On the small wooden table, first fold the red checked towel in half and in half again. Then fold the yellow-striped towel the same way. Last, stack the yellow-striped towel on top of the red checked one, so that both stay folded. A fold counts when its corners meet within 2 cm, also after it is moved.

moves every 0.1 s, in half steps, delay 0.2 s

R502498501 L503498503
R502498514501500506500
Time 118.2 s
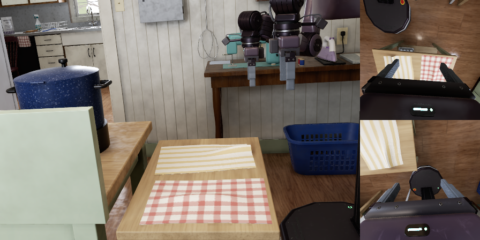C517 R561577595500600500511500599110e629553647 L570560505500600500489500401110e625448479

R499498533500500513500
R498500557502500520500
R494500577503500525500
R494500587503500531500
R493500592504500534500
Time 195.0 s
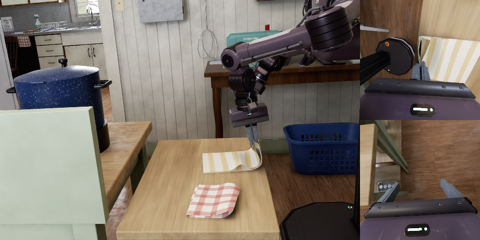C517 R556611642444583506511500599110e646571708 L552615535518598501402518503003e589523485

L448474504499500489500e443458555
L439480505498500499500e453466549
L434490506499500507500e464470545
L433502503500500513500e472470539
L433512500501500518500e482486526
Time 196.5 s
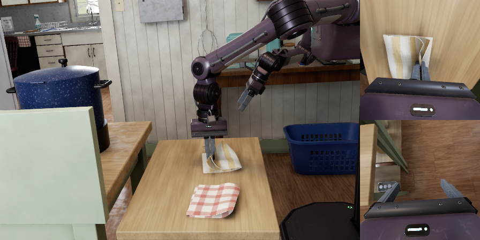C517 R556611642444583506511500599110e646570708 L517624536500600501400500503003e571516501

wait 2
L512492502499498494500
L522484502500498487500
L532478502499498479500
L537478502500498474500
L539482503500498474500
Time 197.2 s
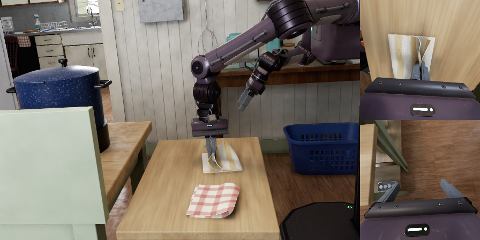C517 R556611642444583506511500599110e646570708 L519622536504600501400504502003e571516502

L534486502499500476500
L529490503498500480500
L523492503500500484500
L514496501
L506498499500500497500
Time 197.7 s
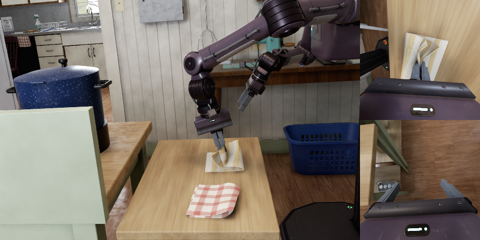C517 R556611642444583506511500599110e646570708 L528618537526597500403526501003e567515507

hold
hold
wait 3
L504500501
hold
L503498500
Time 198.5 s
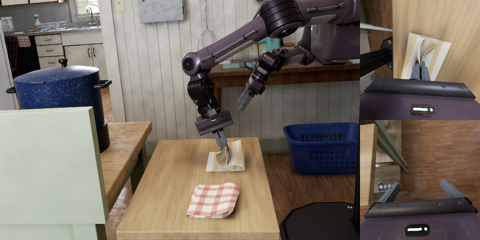C517 R556611642444583506511500599110e646570708 L529618536530595500405530501003e567515508

hold
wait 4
L497502500501506506500
L492506501500512513500
L486510502501516518500
L482512503502518522500
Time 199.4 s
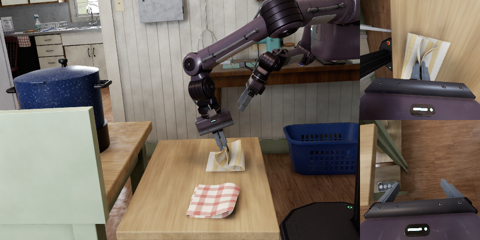C517 R556612642444583506511500599110e646570708 L529618536527596500404527504003e567515507

L482514503503512525500
L482514503503506525500
L485514503502502522500
L489510504503500518500
L496504502
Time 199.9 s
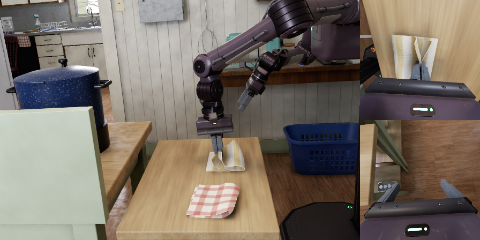C517 R556611642444583506511500599110e646570708 L523622537506600499401506515003e571515501

hold
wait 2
L500496500500500500537
L497494500
L493494502e491492511
L490494502
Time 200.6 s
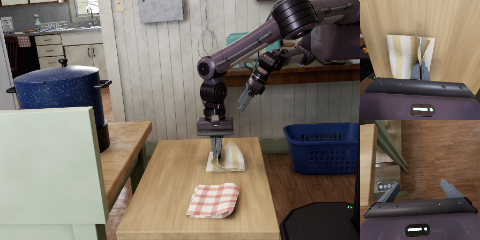C517 R556612642444583506511500599110e646571708 L522623537500600501401500515003e573516499

L489492504
L489488504
L492476501
L501464498
L520450498500500497500
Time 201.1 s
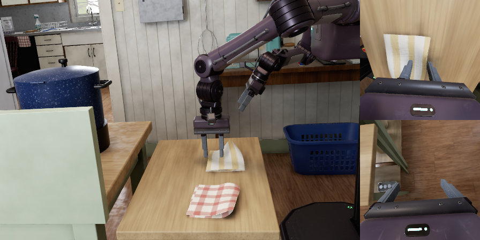C517 R556612642444583506511500599110e646570708 L519622538500600501401500515040e572514501

L539442496498500496540
L567458493498498490500
L590480490497498488500
L590500490497498488500
L580510490499500489500e521500483
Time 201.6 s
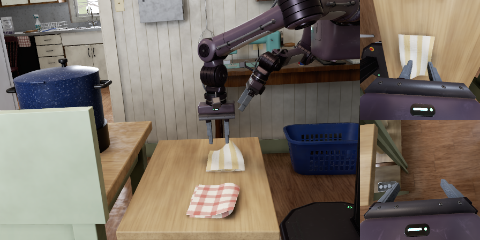C517 R556611642444583506511500599110e646570708 L527610537504600500401504514040e577510495

Re502508494 L559520493499500492500e514502488
L535524498
L517516498
L506506499
hold
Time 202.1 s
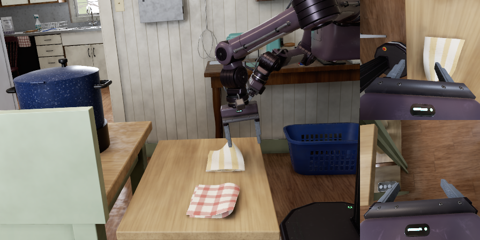C517 R556611642444583506511500599110e646571708 L545613534512599499402512513080e583511489

hold
L499486514
L495476529499500502500
L491478547
L489484555
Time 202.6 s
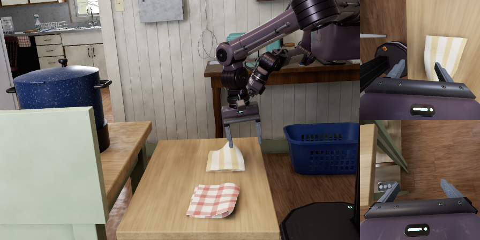C517 R556611642444583506511500599110e646571708 L545613536512599498402512513080e582511489

L494498549
L498510537
L505518522
L510522510
L515524504
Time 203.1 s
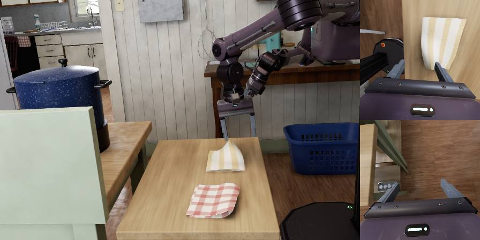C517 R556612642444583506511500599110e646571708 L543612548512599498402512513080e575511496

L517524504
L516524505
L515526507
L513526506e494508508
L512524504e494508508
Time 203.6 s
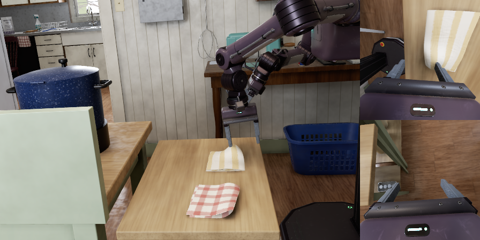C517 R556611642444583506511500599110e646571708 L547619550511599498402512513080e574514497

L509516502e496508505
L506504499e499502502
L503484497
L501468493
L498460480
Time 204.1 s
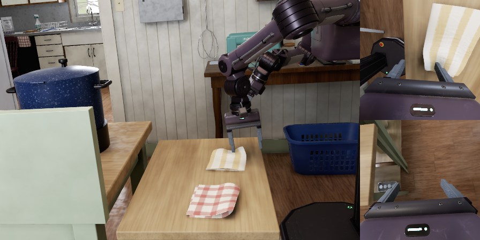C517 R556611642444583506511500599110e646571708 L549623550511599498402512513080e574516498

L495460465
L490470451
L489486443
L493500448
L497506462
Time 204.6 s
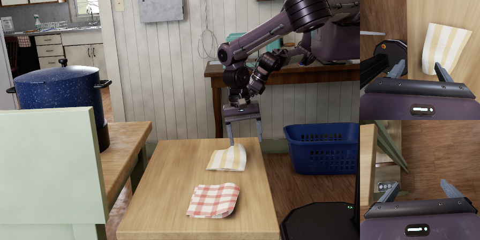C517 R556611642444583506511500599110e646571708 L546614541511599498402511513080e579512492

L501506480
hold
L502498501
hold
hold
hold
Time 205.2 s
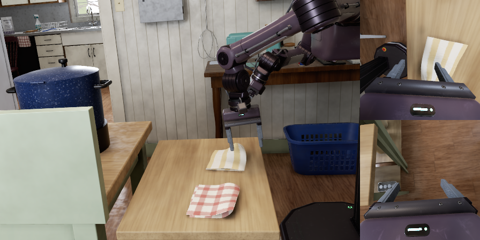C517 R556612642444583506511500599110e646571708 L546615534512599498402512513080e583512489

L508514496500514500500
L515532494500524500500e493504505
L512540494500516500500
L504536498500506500500
L502526501
L504514501
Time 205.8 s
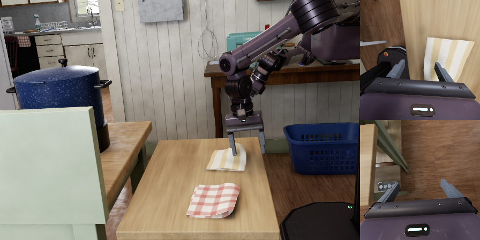C517 R556611642444583506511500599110e646571708 L547621533511599497404512524080e582513489

L517504498500494500500
L534504496502488501500
L548510495503488512500
L556514491504488527500e581520447
L560516489505486532500
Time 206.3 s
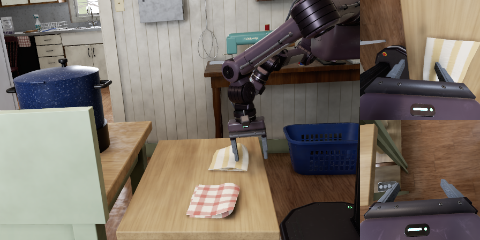C517 R556612642444583506511500599110e646571708 L550625533510599498403511521080e584515488

L557516489507488533500
L549516493507492533500
L541514494504496534490
L521512496502500532500
L501508498503500531480
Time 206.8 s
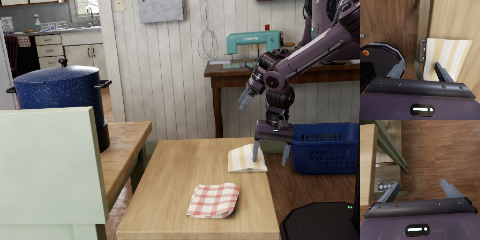C517 R557611642444583506511500599110e646571708 L563629531480598503403480511080e609519475

L490506500505500529500
L492506501503500528485
L490506500503500528500
L493506499503500528489
L490504500505500529500e475522508
